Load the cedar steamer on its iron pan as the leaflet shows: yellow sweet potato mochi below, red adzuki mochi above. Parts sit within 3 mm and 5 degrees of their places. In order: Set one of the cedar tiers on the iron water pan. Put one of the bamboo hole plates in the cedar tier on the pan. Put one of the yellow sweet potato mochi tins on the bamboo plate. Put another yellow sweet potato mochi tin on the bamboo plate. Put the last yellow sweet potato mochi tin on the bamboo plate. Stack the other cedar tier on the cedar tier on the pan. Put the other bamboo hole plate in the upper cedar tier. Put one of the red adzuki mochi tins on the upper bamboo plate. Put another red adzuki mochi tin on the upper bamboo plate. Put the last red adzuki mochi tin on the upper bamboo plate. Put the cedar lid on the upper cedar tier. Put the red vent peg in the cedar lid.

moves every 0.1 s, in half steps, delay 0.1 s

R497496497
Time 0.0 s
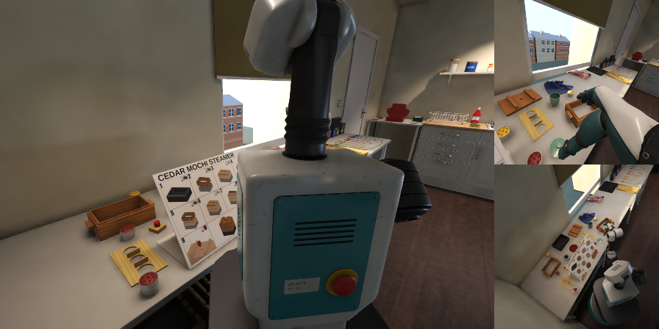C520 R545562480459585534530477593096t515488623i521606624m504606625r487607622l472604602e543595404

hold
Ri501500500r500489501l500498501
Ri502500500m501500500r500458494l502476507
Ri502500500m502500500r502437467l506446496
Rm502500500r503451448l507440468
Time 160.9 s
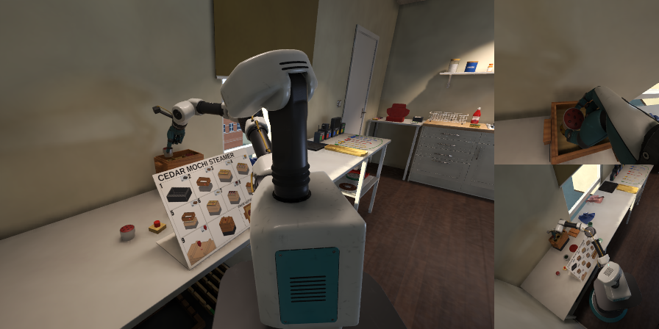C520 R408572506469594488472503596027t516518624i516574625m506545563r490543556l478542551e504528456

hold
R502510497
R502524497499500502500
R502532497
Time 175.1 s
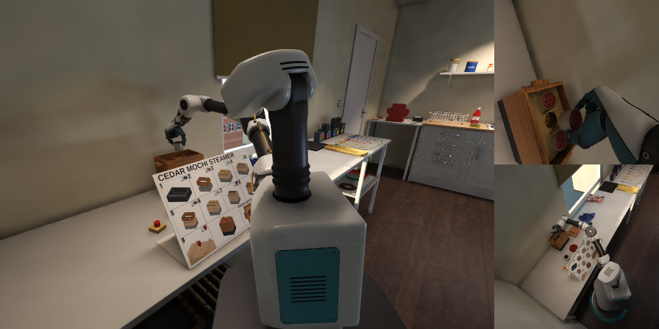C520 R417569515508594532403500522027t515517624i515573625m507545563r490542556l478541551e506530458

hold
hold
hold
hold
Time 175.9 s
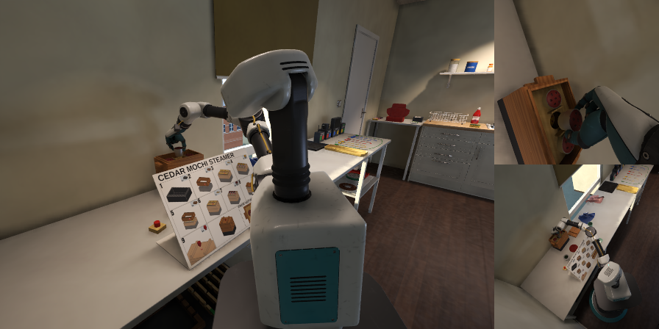C520 R416575515509594532403501524027t515517624i515573625m507545563r490542556l478541551e506533459

R504522495
R504514495
R504510498
R502508497
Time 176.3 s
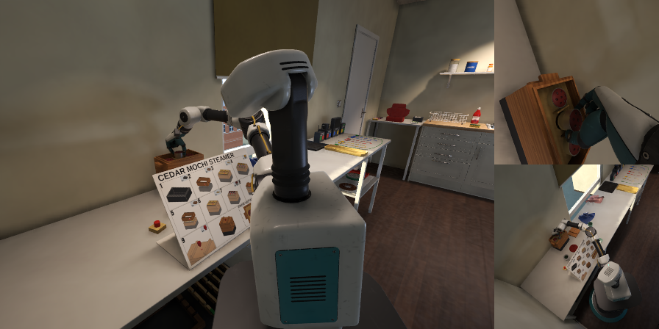C520 R416580515509594532403501524027t515517624i515573625m507545563r490542556l478541551e506535460

R502510497
R502514497
R504516498
R504516498
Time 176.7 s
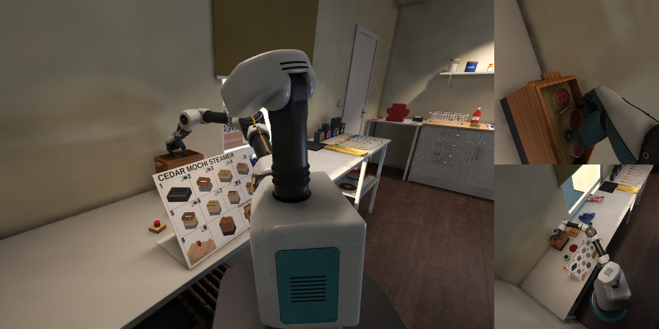C520 R416583515509594532403501524027t515517624i515573625m507545563r490542556l478541551e506536461

R505514496
R504510495
R504504495
hold
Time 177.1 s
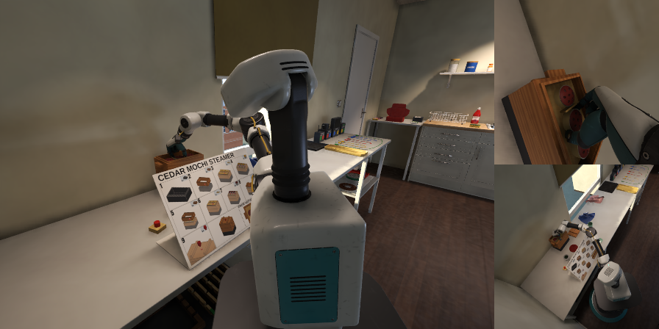C520 R416586515509594532403501524027t515517624i515573625m507545563r490542556l478541551e507537461

hold
hold
Rt501507499i501493499
Rt499500500i500499500
Rt500498500i500502500
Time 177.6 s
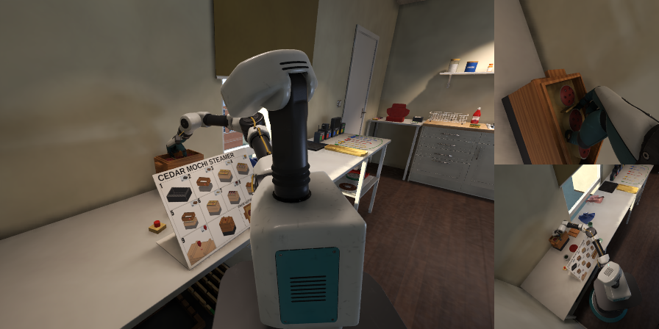C520 R416586515509594532403501524028t515516624i515573625m507545563r490542556l478541551e507538461

Rt500496500i500504500
Rt500490500i500512500m500499503r500499502l500499501
Rt500486500i500517500m500499506r500497503l500499503
Rt500490500i500513500m500500506r500499506l501498506
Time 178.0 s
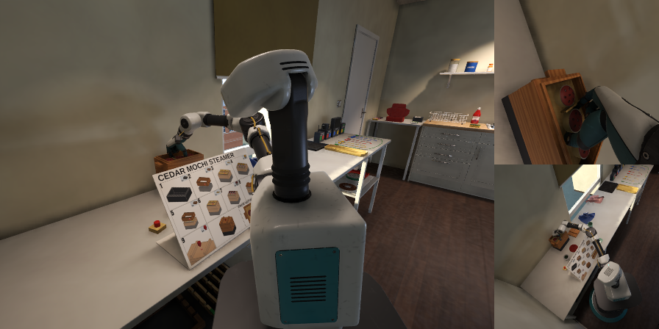C520 R416586515509594532403501524039t515509625i515582626m507544565r490541557l478541551e507538461

Rm500500506r500499504
Rm500500505r500500503
Rr500500502l500500502
Rm500500502r500500502
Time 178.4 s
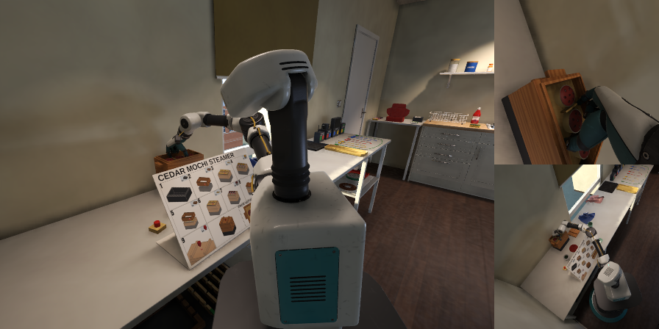C520 R416586515509594532403501524050t515502625i515592626m507544573r490540562l479539557e507538461

Rt501499500r500500502l500500502
Rr500500502
Rt501498500r500500502l500500502
R504484495502496501500
R504464495503492502500
R505440496505484504500
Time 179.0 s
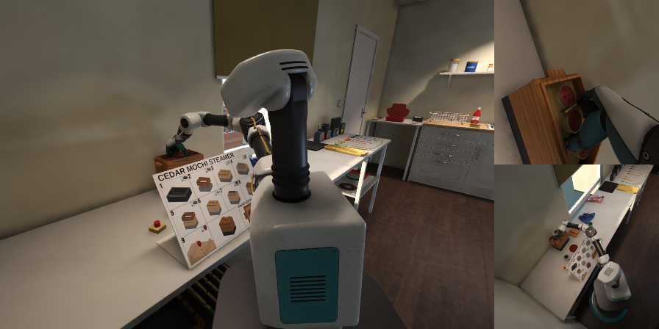C520 R416585515508594532403501523051t515501625i515592626m507544574r490540566l478539560e507538461

R506426495504476505500t500500499
R506426495505468506500t500501500
R506434495507464508500
R507446498506462509500
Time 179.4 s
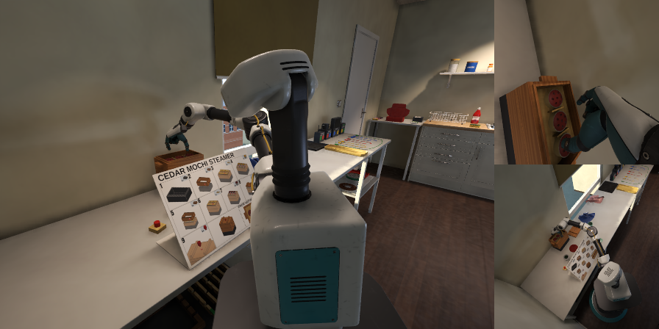C520 R416573515499593536400497506051t515501624i515592626m507544574r490540566l478539560e509536461

R507458498506462509500
R507466498506462509500
R505470496506462509500
R505474496506462509500
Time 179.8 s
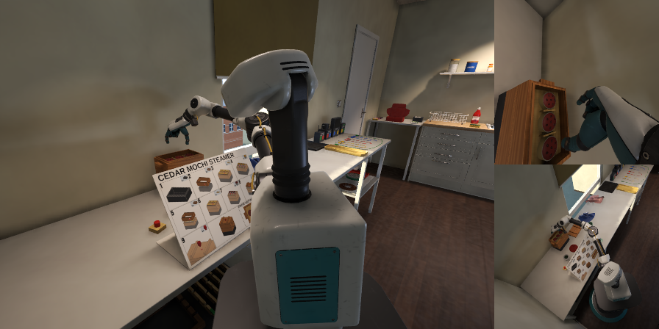C520 R416565515485591538402491481051t515502625i515592626m507544574r490540566l478539560e511537462

R505478496504466508500
R506486495504474505500
R505490496502486504500
hold
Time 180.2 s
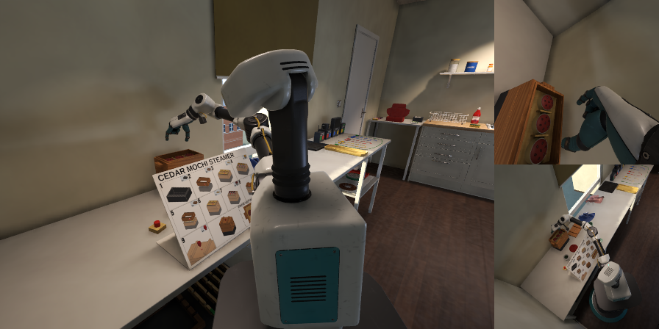C520 R416562515473590536408488462051t515502625i515592626m507544574r490540566l478539560e510539462

hold
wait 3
R505498494
hold
hold
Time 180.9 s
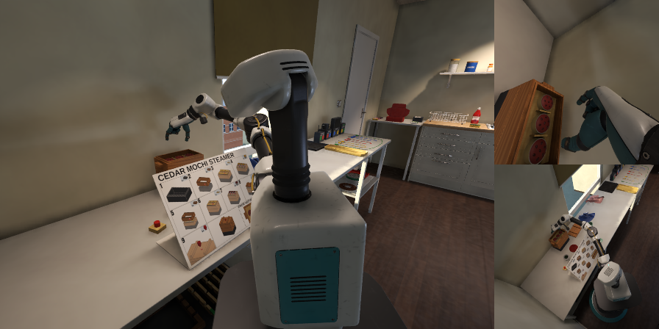C520 R416562515472589535409487461051t515502625i515592626m507544574r490540566l478539560e510539462

hold
hold
B498498499
B495494497
B492489495
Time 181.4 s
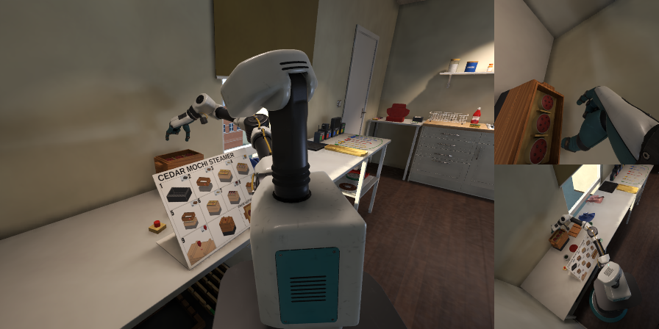C520 R417562515473589535409487461051t515502625i515592626m507544574r490540566l478539560e511539463

R507498500500500500500 B489484493
B485480491
B482476489
B480473487
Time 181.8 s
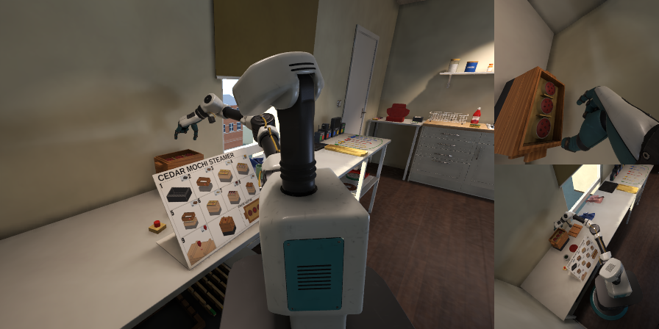C520 R426562525474589536408488463051t515502625i515592626m507544574r490540566l478539560e517539468

B478471486
B476468485
B474466484
B473465483
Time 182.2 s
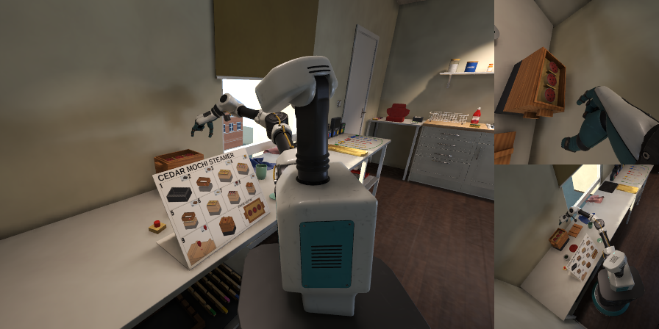C520 R444562540475589537406488467051t515502625i515592626m507544574r490540566l478539560e532539480

B472464483
B473464483
B474465483
B475467484
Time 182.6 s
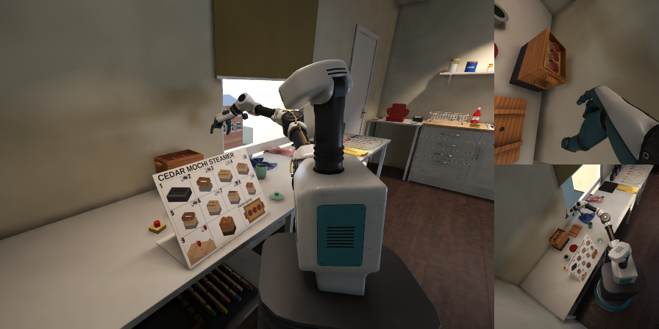C520 R467562559477589538405487472051t515502625i515592626m507544574r490540566l478539560e551539494

B476469485
B477471486
B480474487
B483477489
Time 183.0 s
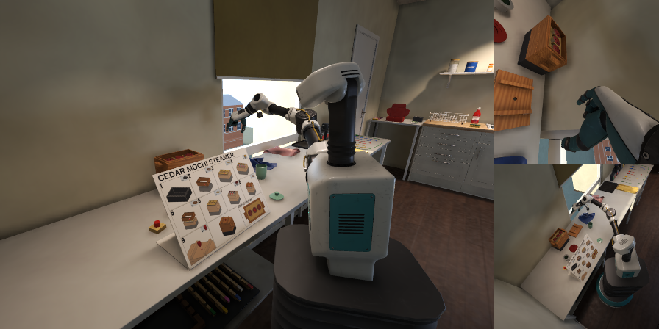C520 R486562573478589539404487476051t515502625i515592626m507544574r490540566l478539560e569539505

B486480491
B489485493
B492490495
B495494497
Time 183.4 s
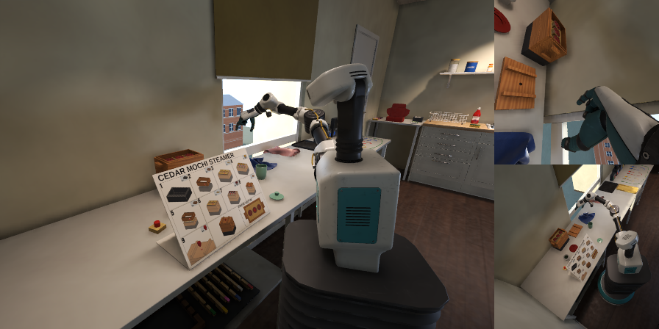C520 R498562581479589540403487478051t515502625i515592626m507544574r490540566l478539560e580539512

hold
hold
hold
R490510493501494503500
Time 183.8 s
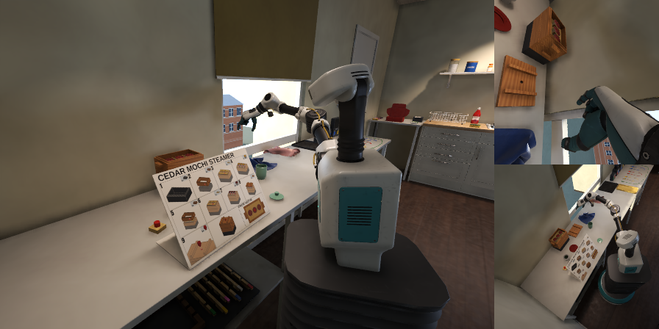C520 R500562582479589540403487478051t515502625i515592626m507544574r490540566l478539560e582539513

R479524488502484505500
R467542482501476507500
R458552477503470508500
R455564474503464508500
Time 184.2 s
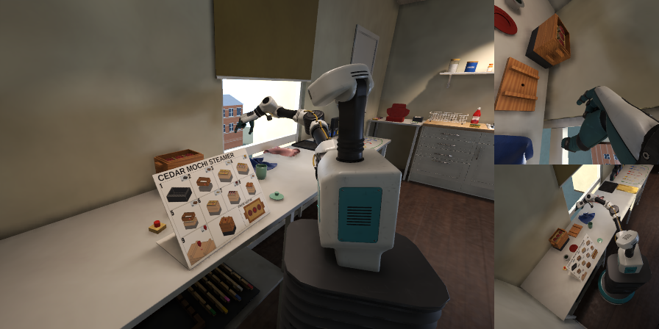C520 R495568580473588538406485468051t515502625i515592626m507544574r490540566l478539560e581541514

R456574472502462510500
R462584468502460510500
R472592466501462512500
R484600465501462512500
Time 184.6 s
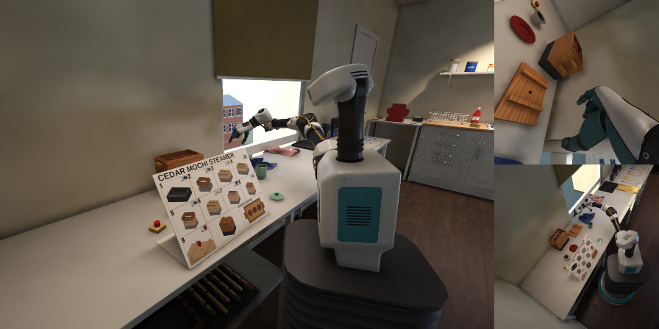C520 R485583575459586530418480446051t515502625i515592626m507544574r490540566l478539560e574545515

R492604465501464512500
R498602468500468509500
R499598470500472509500
R499580479502482505500
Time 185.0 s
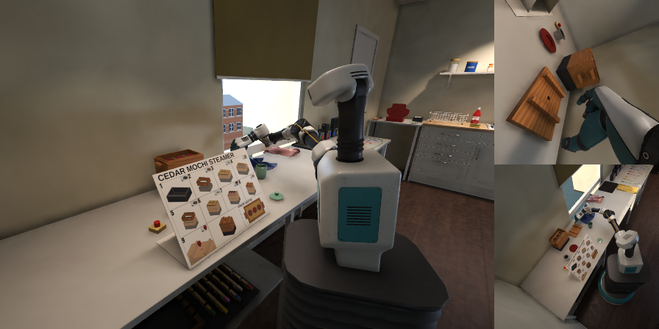C520 R483603569448583520434475429051t515502625i515592626m507544574r490540566l478539560e569551516

R499562488501490503500
R501534494
hold
hold
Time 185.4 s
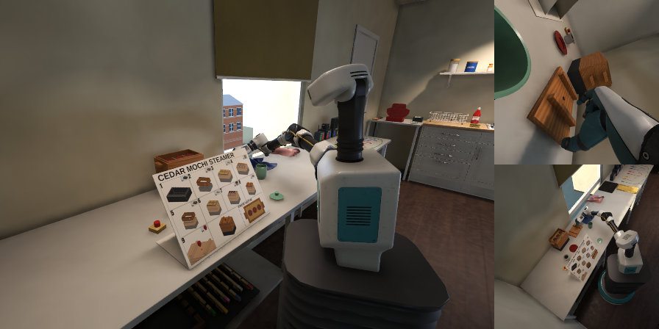C520 R482614568445582516439474425051t515502625i515592626m507544574r490540566l478539560e562556516

hold
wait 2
R504492495
hold
hold
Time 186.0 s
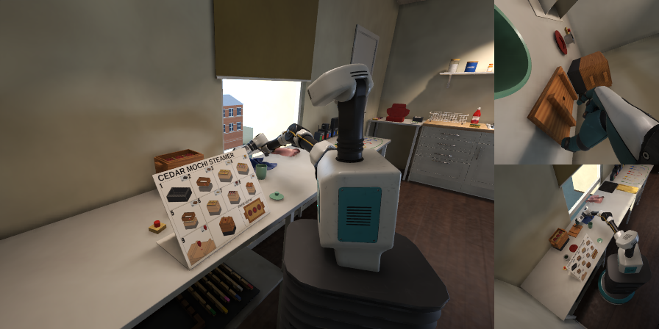C520 R482614568445582516439474425051t515502625i515592626m507544574r490540566l478539560e562556516

hold
R504510493
R504526493
R504536493
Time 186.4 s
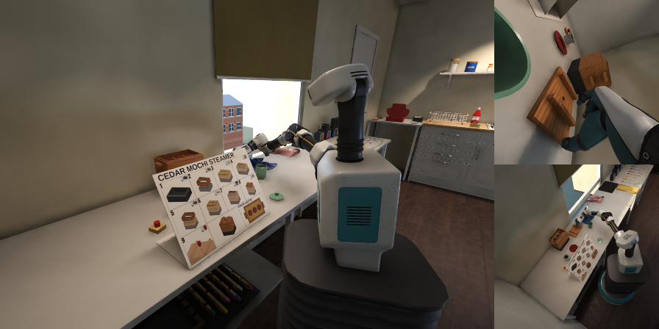C520 R483614568445582516439474425051t515502625i515592626m507544574r490540566l478539560e562557516

R504534493
R503528495
R503520495
hold
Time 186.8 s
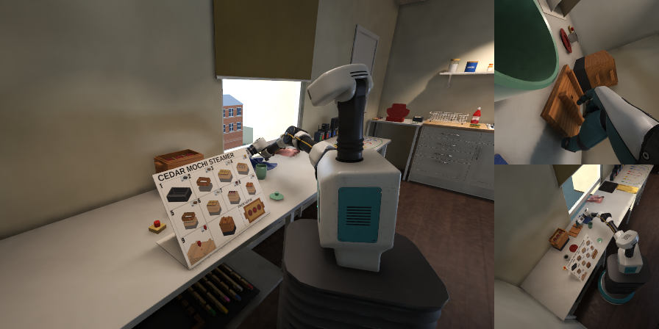C520 R483622568445582516439474425051t515502625i515592626m507544574r490540566l478539560e560559516

hold
R503496495499500502500
hold
hold
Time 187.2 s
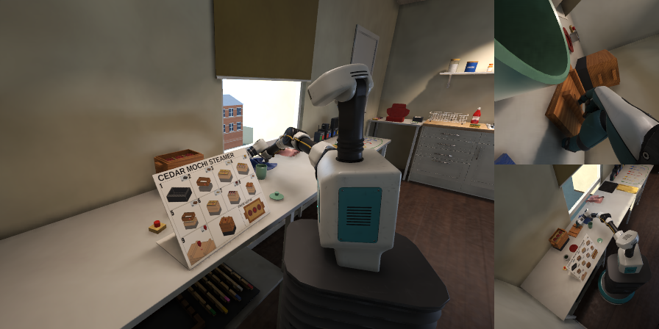C520 R483623568445582516439474425051t515502625i515592626m507544574r490540566l478539560e559560516

Rt501499500
Rt501504500i500496500
hold
Ri500496500
Rt501504500i500496500
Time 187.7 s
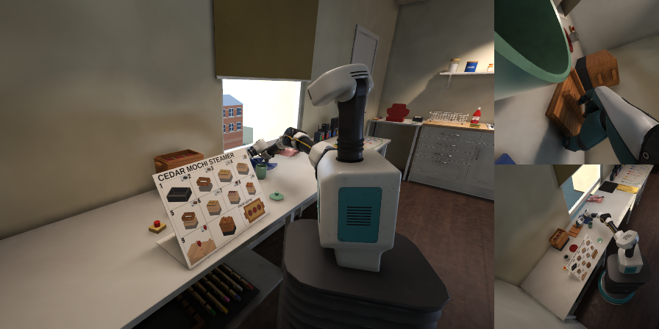C520 R483623568445582516439474425046t515505624i515588626m507544574r490540566l478539560e559560516

Rt501504500i500496500
Rt501504500i500496500
Rt500504500i500496500
Rt500504500i500496500
Rt500504500i499500500
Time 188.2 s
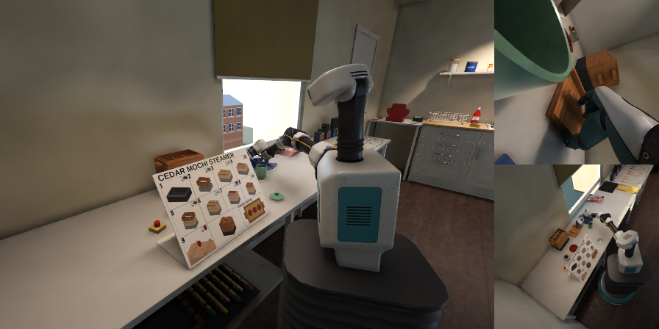C520 R483623568445582516439474425039t515509624i515583626m507544574r490540566l478539560e559560516

Rt500502500i500498500
Rt500508499i500491499m500500498r500500498l501500498
Rt501514499i502484498m500500497r500500497
Rt501516498i502482498m500500497r500500497l501501497
Rt501518498i501481498m500500497r500500497
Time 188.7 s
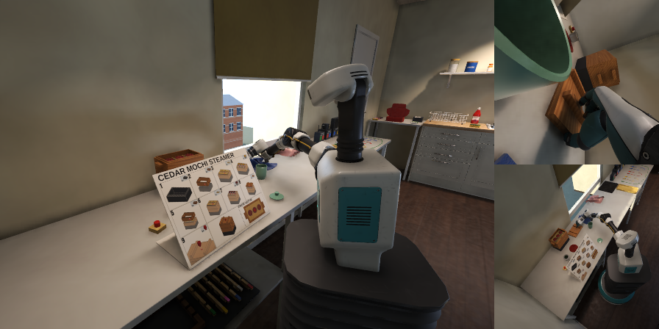C520 R483623568445582516439474425036t515512624i515581625m507544572r490540564l479539558e559560516

R504482495t501519498m500500497r500500497l501500497
R504460495m500500497r500500497l500500498
R502430496499506502500m500500497r500500497l500500498
R499404497496514503500i502483497m500500497r500501497l500500498
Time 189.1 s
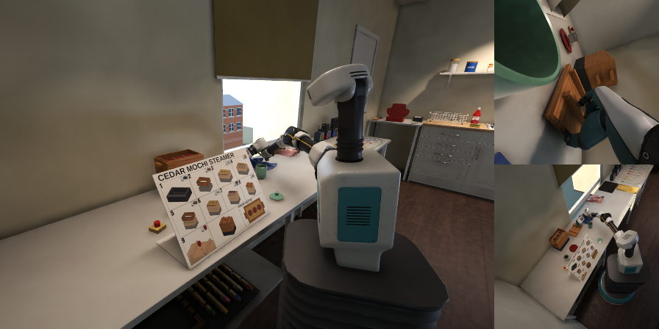C520 R483619568445582516439474425036t515511624i515580626m507544568r490540560l479540555e560559516

R497386501495520506500
R496376503495524506500m500500497r500501498l500501498
R494374504493524505500
R489372499493524505500
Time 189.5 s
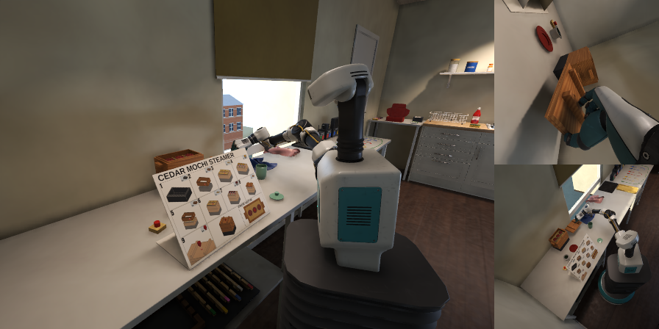C520 R482600569445581521431470434036t514511624i516580625m507544564r490541557l479540553e571552516

R478374489492522503500t502520498m500501499r499501499l500501499
R464382474494518499500
R447396458496510494500
R432414443499502488500r500502499
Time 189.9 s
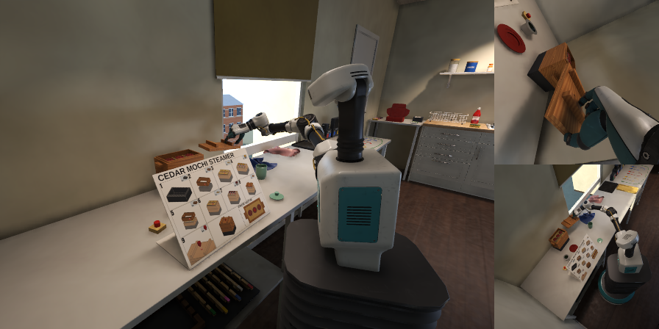C520 R476577568448582525423467446036t515511625i516580625m507545563r490542556l478541552e575545515

R421438430500496487500
R413456422501492489500
R412472419501488494500
R413484418503486499500
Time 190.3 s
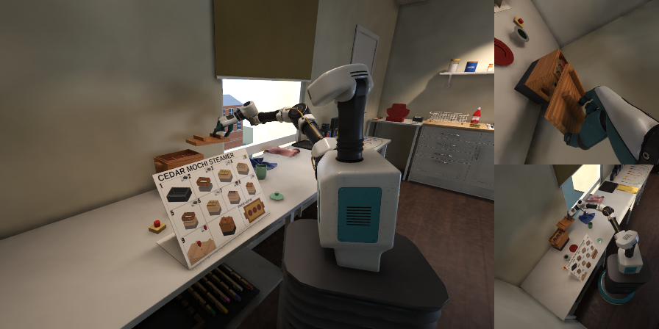C520 R461567555454586524422474444036t515512625i516580625m507545563r490543556l478541551e563533510

R412494415505486504500
R412502415505486507500
R413508418505486507500t503519497
R417510419505486507500
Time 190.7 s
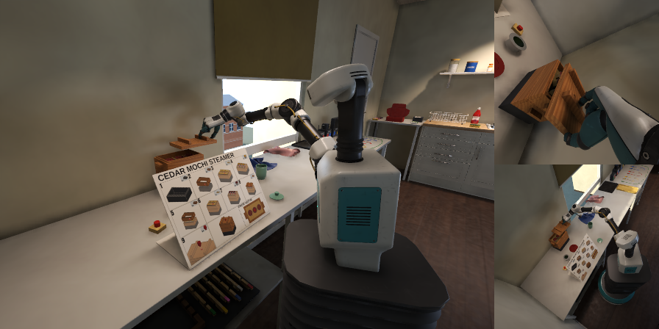C520 R444567540451584522428475436036t515512625i516580625m507545563r490543556l478541551e551527504

R430516433505488507500
R452526452504492506500
R476526473
hold
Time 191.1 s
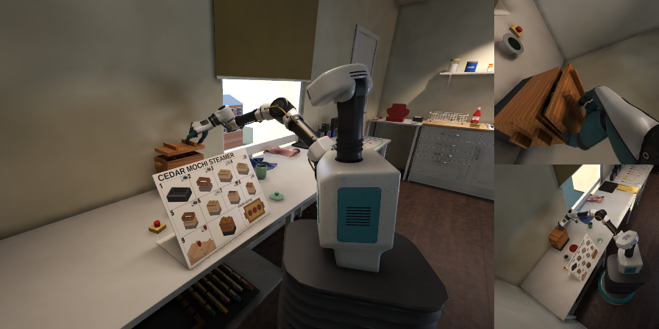C520 R431571529447582521433475430036t516512624i516580625m507545563r490543556l478541551e541526498

R501500494499498502500
hold
hold
R502502501498500504500
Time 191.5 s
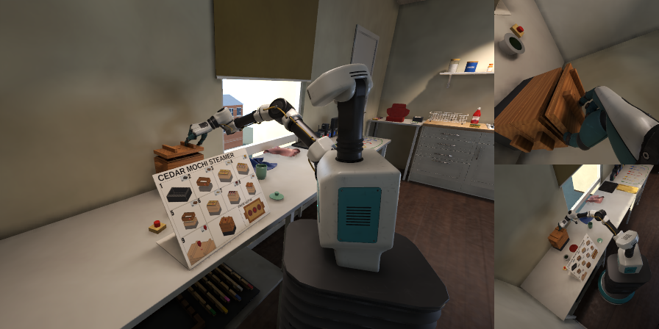C520 R431573528446582520434474430036t516512624i516580625m507545563r490543556l478541551e539527498

R504508506495498506500
R504514506494498508500
R504514502
R504512497
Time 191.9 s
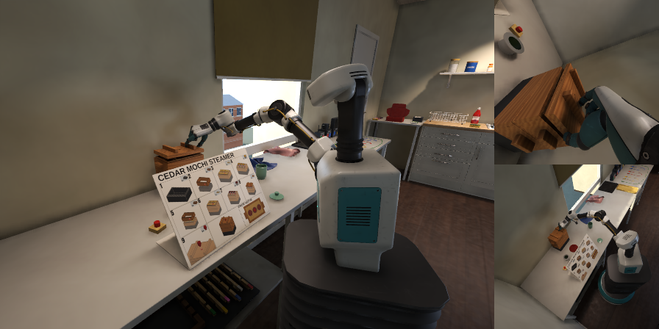C520 R430575529443581517436470430036t516512624i516580625m507545563r490543556l478541551e539528499

R503506495
R501502494
R499498493
R499498493
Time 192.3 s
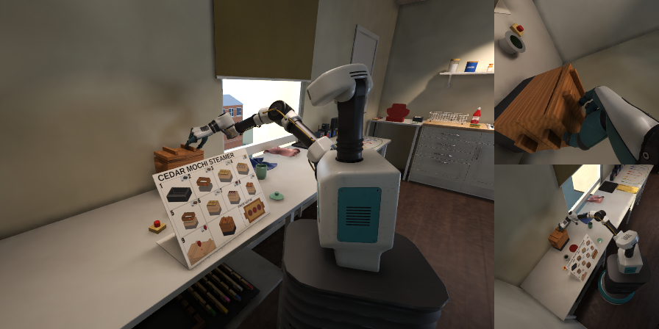C520 R430577529443580518436470430036t516512624i516580625m507545563r490543556l478541551e539529499

R499496493500500500500
R501498494502500496500
R500498496504500495500
R501498494507500495500
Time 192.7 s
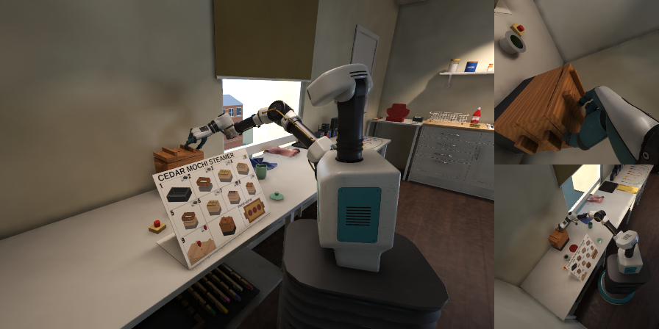C520 R430578529444581518435471429036t516512624i516580625m507545563r490543556l478541551e538529499

R501500494506500496500t500519498
R503498495504500497500
hold
hold
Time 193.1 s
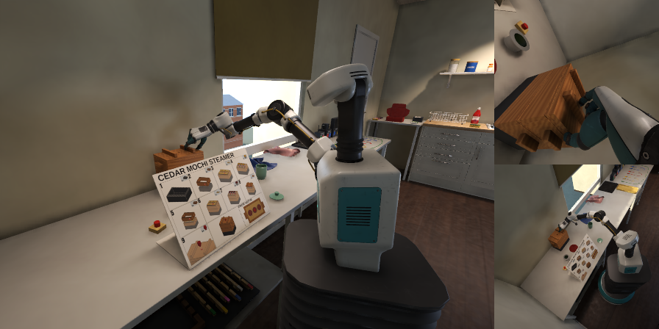C520 R430578528446582521434475429036t516512624i515580625m507545563r490543556l478541551e538528498

hold
R502498496500500500500t500510499i500491499
Rt501500500i500500501
Rt500498500i500502500
Rt500496500i500504500
Rt500493500i500507500m500499503r500499502l500499502
Ri500506500m500499507r500496504l500499504
Rt500498500m500498507r500499505l500499503
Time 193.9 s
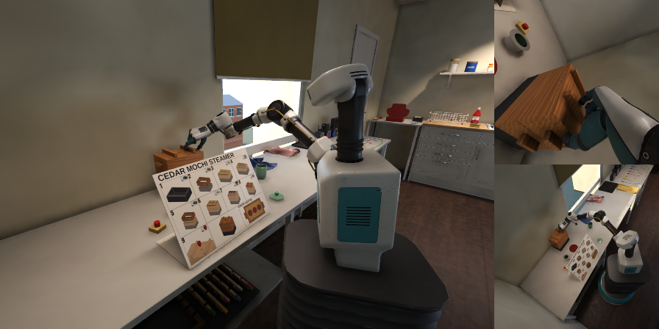C520 R430578528447582521434476429043t515507624i515585626m507545564r490543556l478541552e537529498

Rm500500506r500499503l501498503
R504486497m500500505r500501504l501498503
R504470497l501499503
R509452491502496501500r500501503
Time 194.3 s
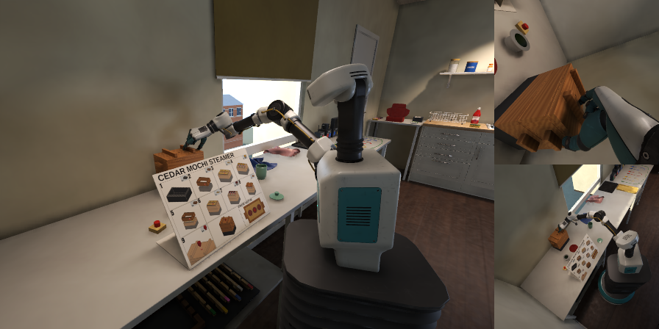C520 R430578528447582521434475429046t515505624i515589626m507543572r490541562l478539556e538528498

R519438478504488500500r500500502l500500502
R529440468507480499500
R535448459507476499500r500499501
R530466466505480498500r500499501
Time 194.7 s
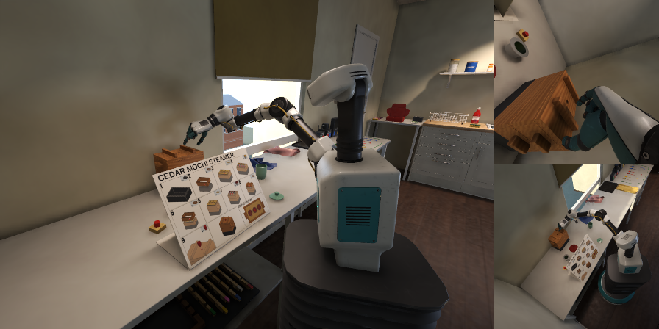C520 R432569526445581519439477424046t515505624i515589626m507543574r490541565l478538559e541525498

R517480479
hold
hold
hold
